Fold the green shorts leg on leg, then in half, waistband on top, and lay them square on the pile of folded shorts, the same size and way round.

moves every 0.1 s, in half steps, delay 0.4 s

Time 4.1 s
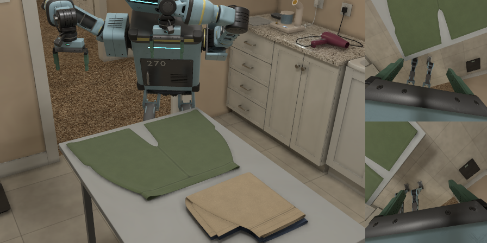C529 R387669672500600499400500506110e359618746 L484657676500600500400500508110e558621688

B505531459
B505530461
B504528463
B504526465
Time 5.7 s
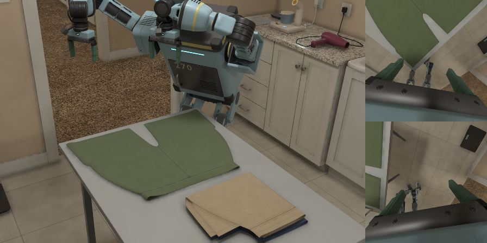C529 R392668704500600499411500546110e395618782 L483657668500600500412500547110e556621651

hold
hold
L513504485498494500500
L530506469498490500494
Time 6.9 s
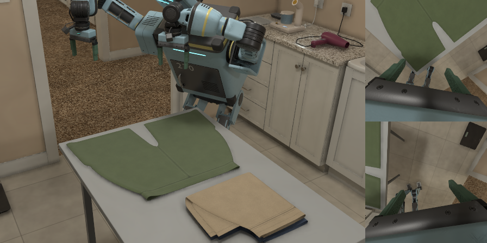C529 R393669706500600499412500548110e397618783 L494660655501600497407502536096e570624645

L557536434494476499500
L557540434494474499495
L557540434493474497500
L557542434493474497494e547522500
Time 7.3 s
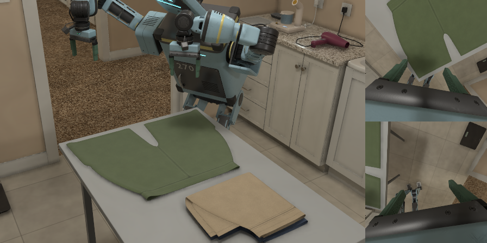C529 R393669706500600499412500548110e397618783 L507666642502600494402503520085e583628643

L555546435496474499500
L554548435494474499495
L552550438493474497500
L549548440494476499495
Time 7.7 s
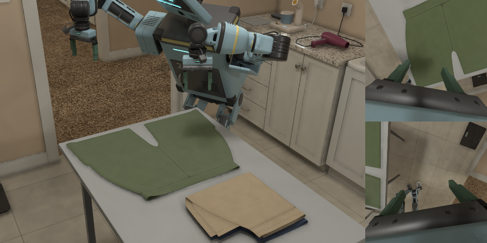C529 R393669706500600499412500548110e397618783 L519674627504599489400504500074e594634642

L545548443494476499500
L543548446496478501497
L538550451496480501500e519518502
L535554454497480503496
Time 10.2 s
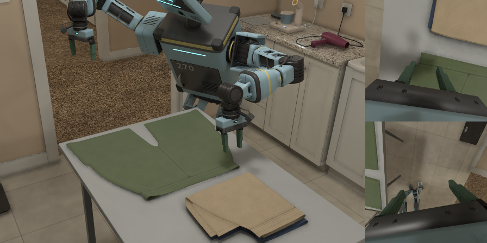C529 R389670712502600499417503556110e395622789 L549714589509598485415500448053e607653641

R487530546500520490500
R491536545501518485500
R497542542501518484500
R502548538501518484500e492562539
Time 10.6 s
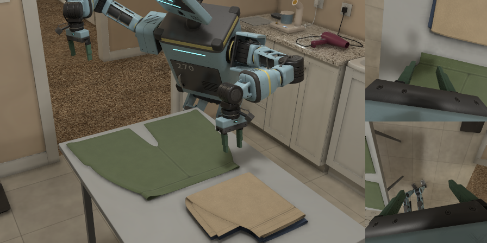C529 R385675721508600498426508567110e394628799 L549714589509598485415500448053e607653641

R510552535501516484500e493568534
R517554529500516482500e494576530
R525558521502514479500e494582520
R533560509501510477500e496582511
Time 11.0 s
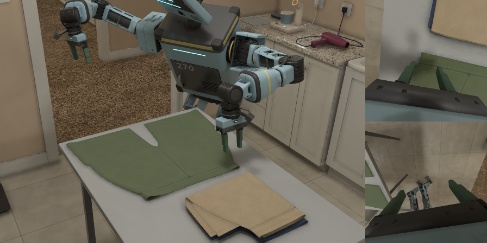C529 R384684731520598495437516576110e391642808 L549714589509598485415500448053e607653641

R538560496497506478500e496586501
R542560479493502479500e498592492
R548556459487496478500e499596476
R558548438483492477500e497592460
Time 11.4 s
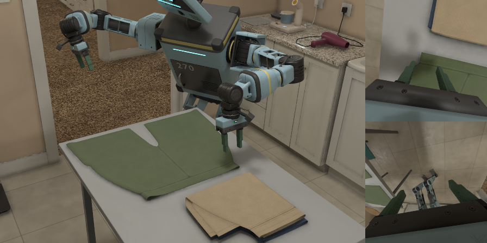C529 R389697735534594493449525582110e390660813 L549714589509598485415500448053e607653641

R568544428483488479500e499588447
R579534422484484481500e501584430
R590522415482480483500e503572420
R601512411483476485500e504562407
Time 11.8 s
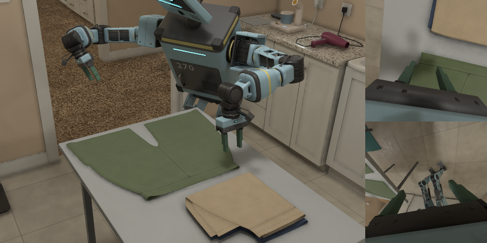C529 R400709727550586486453540578110e390681808 L549714589509598485415500448053e607653641

R610500411483472489500e508552396
R617490415484470491500e513538389
R622482422485468495500e516524384
R629474433484466499500e519510381
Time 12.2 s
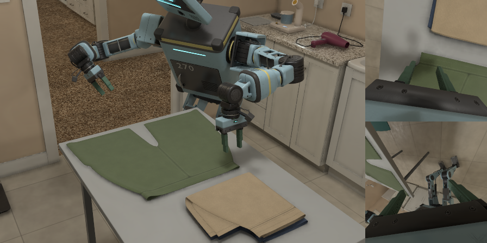C529 R419714709563576485448556565110e390697790 L549714589510598485415500448053e607653641

R633470443484464503500e523496380
R632468455485462505500e528484382
R628470468486462509500e532474385
R622474480485464514500e538464392
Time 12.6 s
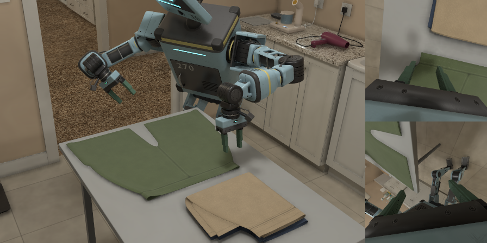C529 R446711692568573493436564543110e394703764 L549714589510598485415501448053e607653641

R617478491485466516500e540454401
R609484501485466517500e544446409
R600490509486466521500e549442414
R589498516487470523500e551440424
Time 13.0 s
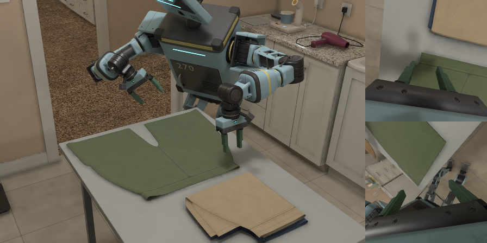C529 R475705684563578504423562516110e401697738 L549714589510598485415501448053e607653641

R578504520487472523500e551440434
R566508523489472523500e549442444
R556512521489474523500e551442452
R547516520489478523500e552442458
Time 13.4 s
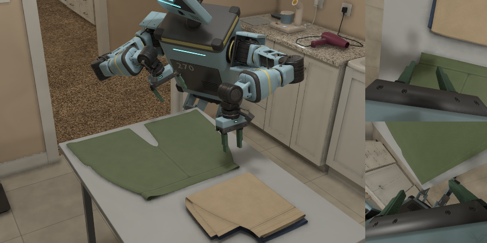C529 R498703686547588510413548489110e412684719 L549714589510598485415501448053e607653641

R537520521489480523500e552446464
R527520519489482523500e549452471
R520520516490484521500e544456478
R516520515492486518500e539460483
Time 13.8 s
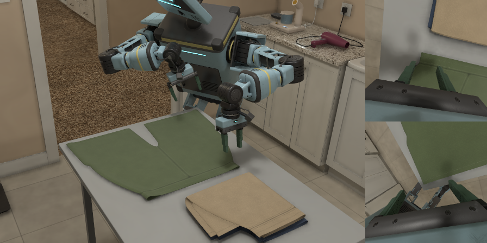C529 R511706690528595509410530468110e424671707 L549714589510598485415500448053e607653641

R511518512493488516500e534468487
R506516509495490513500e528474490
R504514507494492511500e525478493
R503510503496494509500e523478495
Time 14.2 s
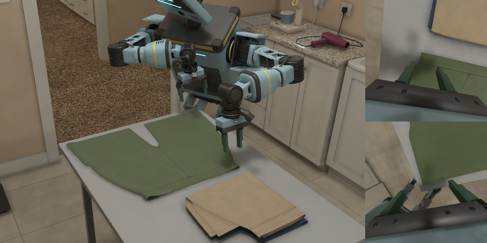C529 R516710694512599504412512455110e433661702 L549714589509598485415500448053e607653641

R503508503497496507500
R500504502499498504500
hold
hold
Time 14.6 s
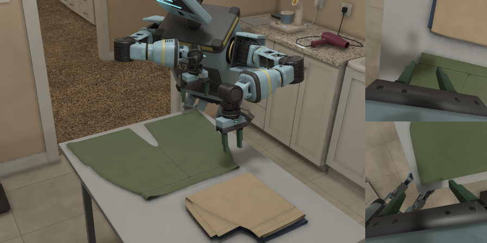C529 R517713696502600501414502449110e439656700 L549714589509598485415500448053e607653641

R500506500500500500490 L500506500
R502512502500500500475 L500512500
R502518502 L502518500
R502520502500498500481 L502520500500500500497
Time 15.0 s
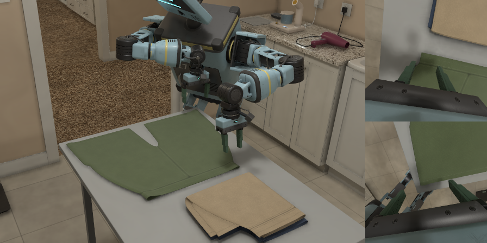C529 R517714696500600500415500448110e440655700 L549714589510598485415500448053e607653641

R502522502 L502522498
R500524502500500500477 L502524498
R500526502 L502526498
R502528502 L502526500
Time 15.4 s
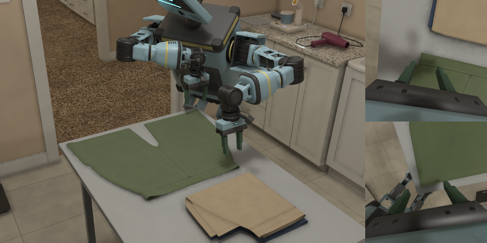C529 R517718696500600500415500448071e441657699 L549717589509598485415500448050e607655641

R502526500 L502526500
R500526500 L502526500
R498524500 L502522498
R500520500 L500520498500500500497
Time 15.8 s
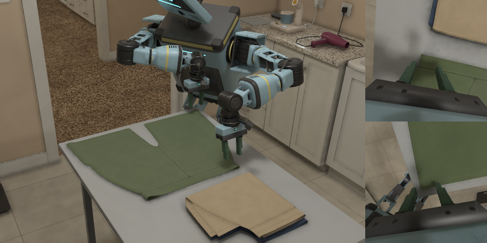C529 R518723697500600500415500448048e442660699 L549723589510598485415500448050e607657640

R500518500 L500518498e496498499
R500514500 L502514500
R500508500 L500506500
hold
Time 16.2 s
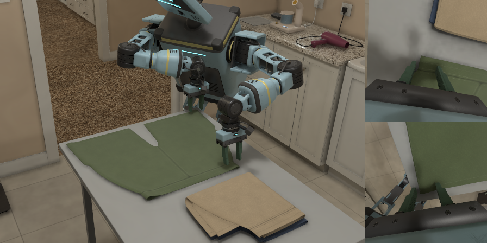C529 R518729697500600500415500448048e442663699 L549728588509598485415500448047e606659640

hold
hold
R500504500 L500504500
R500508500 L500508500
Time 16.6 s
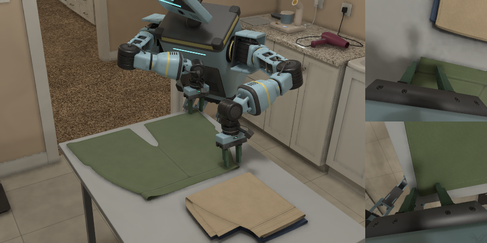C529 R518731697500600500415500448048e442664699 L550730588509598485415501448047e606659640

R500508500 L500510500
R500508500 L500508500
R500508500
hold
R500508500500500498500 L500504500500500500500
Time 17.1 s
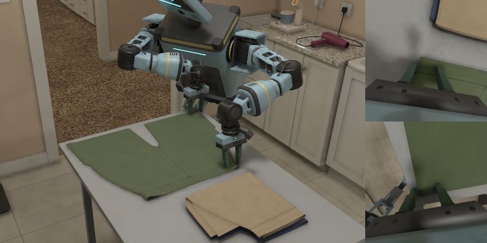C529 R518732697500600500415500448048e442665699 L550731588509598485415500448047e606659640

hold
hold
R498506498502500500494 L498504498500500500496
R497506497502500500489 L497504497500500500490
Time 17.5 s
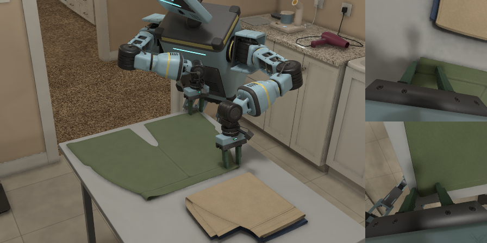C529 R518732697499600499415499448048e442665699 L549731588509598485415500448047e606659640

R497506497 L497504497
R496506499502500498492 L497504497502500500493
R495506497 L495504497
R495506497502500498495 L495504497500500498495
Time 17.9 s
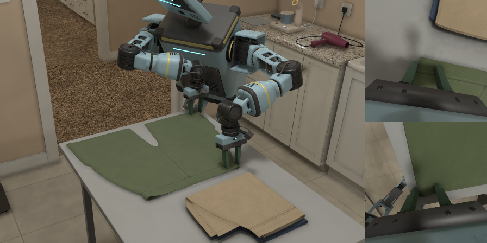C529 R517732696499600500415499448037e442665699 L549731588509598484415499448037e606659640

R495506497 L497504497
R495506497500500500494 L497504497500500500494
R493506497 L497504497
R495506497502500500495 L497504497502500500495
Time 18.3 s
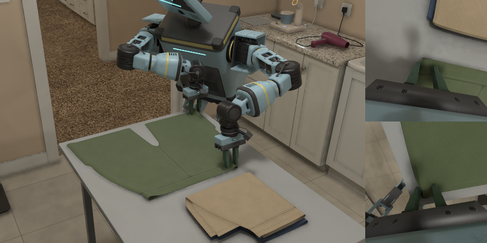C529 R516732696500600500415500448025e441665699 L548731587509598485415500448025e604659639

R495506497 L495504497
R495506497500500500495 L495504497500500500494
R493506497 L497504495
R493506497500500500494 L497504495500500500497
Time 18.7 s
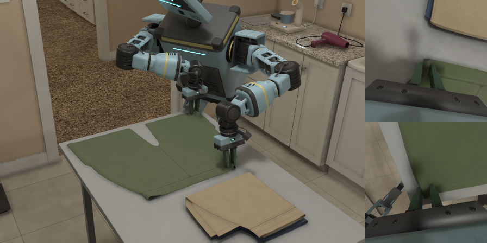C529 R515732695500600500415500448015e440665700 L547731587509598485415500448015e603660639

R493506497502500500494 L495504495
R495504497 L495504497
R493504497 L497504497
R493504497500500500500 L497504497
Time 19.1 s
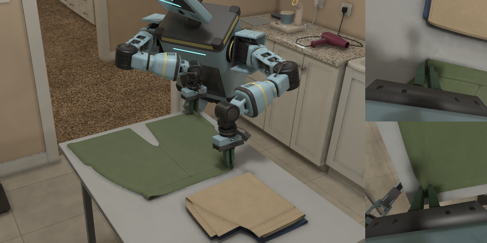C529 R514732694500600499415499448004e439665700 L546731586509599485414500448006e602660638

L497504497500500498490
hold
hold
hold
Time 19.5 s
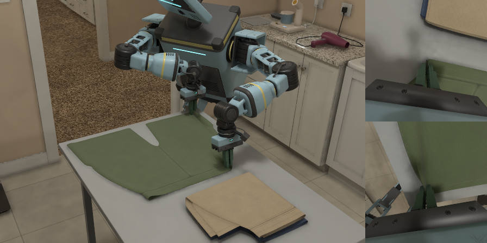C529 R513731694500600500415500448004e438665700 L545731586509599485414500448006e601660638

R498490498 L500496498
R495476497502500498500 L500486498
R495464497 L498478498502498498500
R495458497502500498500e489474504 L496474499503498495500
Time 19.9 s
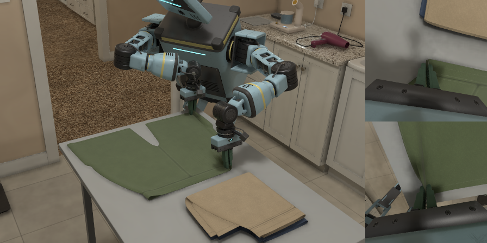C529 R513731694500600500415500448004e438665700 L545731586509598485414500448005e601660638

R493452495503500495500e487470507 L495472497503500495500
R490448494503500495500 L495470495501500496500
R488446492503500495500 L493468495503500495500
R486446491505500495500 L491468496503500495500
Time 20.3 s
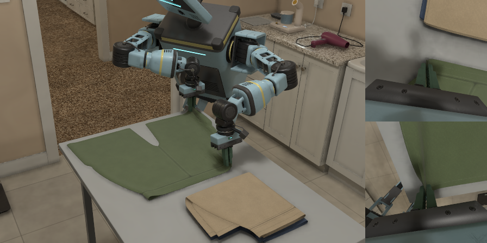C529 R512724693502600501415502448004e436661701 L544727586511598487415503448005e599658638

R483446489505500495500 L490468494503500493500
R481446488505500493500 L490470492505500493500
R479448486505500493500 L486470493505500493500
R477450487505500493500 L486470493505500493500
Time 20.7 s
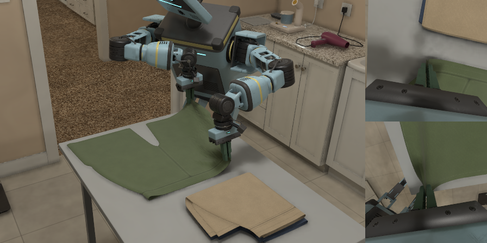C529 R510713691506600503415507448004e431656703 L543720585514598489415507448005e596655637

R477454487505500493500 L486472491505500493500
R476456485505500493500 L486474491503500493500
R476460485505500495500 L486476491503500493500
R477464487503500495500 L488478492503500493500
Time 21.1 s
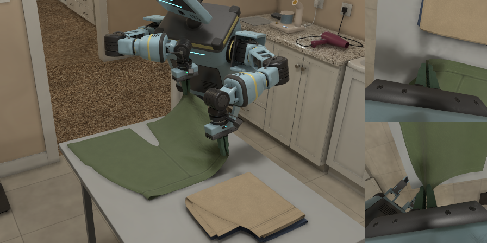C529 R505701689511599506416513448004e426653706 L540714583520598492415513448005e589653636

R479470488503500495500 L489482494503500495500
R481476490503500495500 L490486494503500495500
R490486494
hold
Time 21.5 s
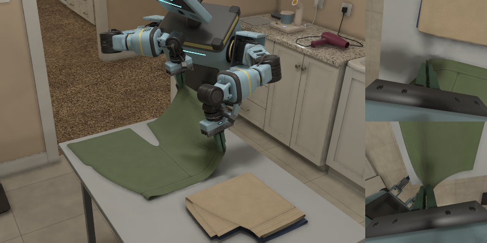C529 R500692685516598509416518448004e422651709 L537708581524597494416518449005e582651635

L500500500
hold
R500500500
hold
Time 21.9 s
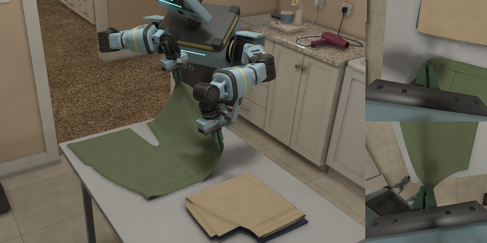C529 R498689684518598511417521449004e420651711 L536707580526596496416521449005e578651635

hold
B502498501
B504495503
B507492505
B510488506
B513485508
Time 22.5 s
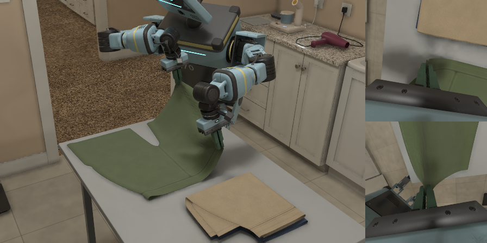C529 R498689684518598511417521449004e420651710 L536706580526596496416521449005e578651635

B515482510
B517479511
B519476513
B522474514
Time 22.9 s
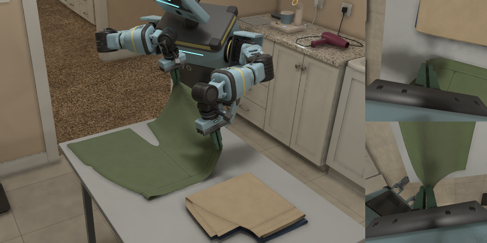C529 R494689682518598511418521447004e415651707 L533706579526596496417521448005e574651635

B524472516
B526469517
B527467518
B528466518
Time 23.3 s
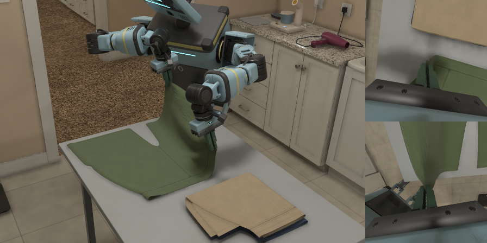C529 R484688679517598511420521444004e404651700 L528706577527596497419521445005e566651634

B530465519
B531464520
B531463521
B532462521
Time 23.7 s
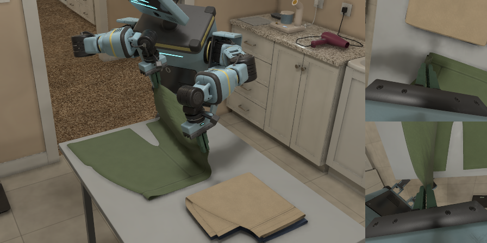C529 R471689673517598512423521440004e389651690 L520706574527596498422521441005e555651633

B532462521
B532463521
B532463521
B531463520
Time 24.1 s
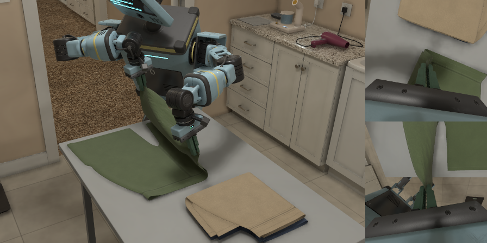C529 R456689665516598513427521435004e373651676 L511706569527596500426521436005e542651630

B530464520
B529465519
B528467518
B527468517
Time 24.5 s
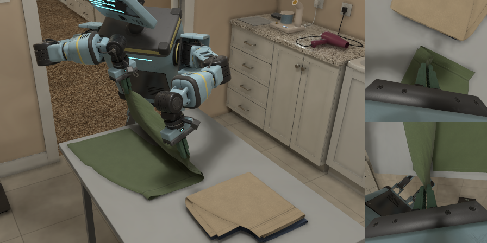C529 R442689656515598514431521431004e358651662 L503707564527596502430521431005e529651626

B525470516
B523472515
B520475514
B518478513
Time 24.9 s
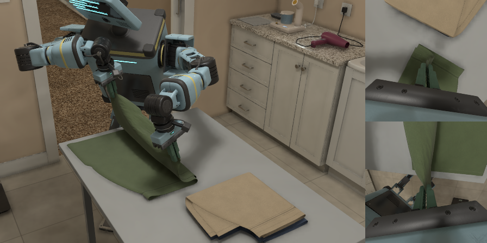C529 R429689647514598515435521427004e345651648 L495706558527596503434521427005e518651622

B516481511
B514484509
B511487507
B509490505
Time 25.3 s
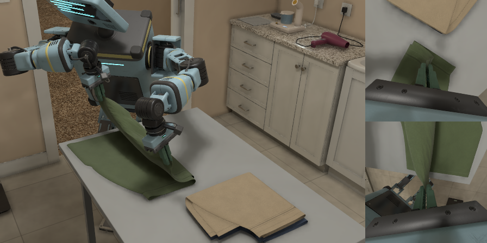C529 R419689639514598516438521424004e336651637 L489706554526596505438521425005e510651619

B506493504
B503496502
hold
hold
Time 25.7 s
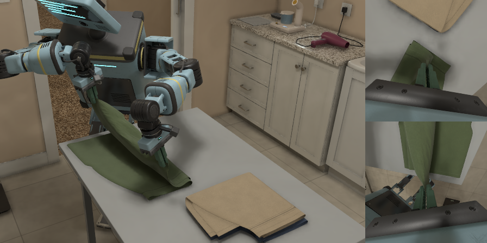C529 R413689634513598516440521422004e331651631 L486707551526596505440521423005e505651617

hold
hold
hold
hold
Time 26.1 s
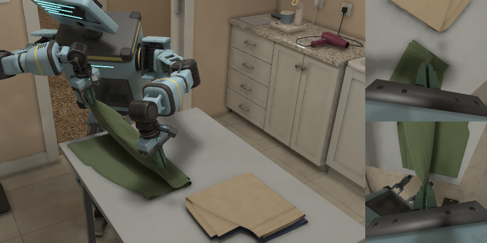C529 R412689634513598516441521422004e330651630 L485706551526596506440521423005e505651617

hold
hold
R507496505502502498500 L505498503502502498500
R517492511505506495500 L511496506503506497500
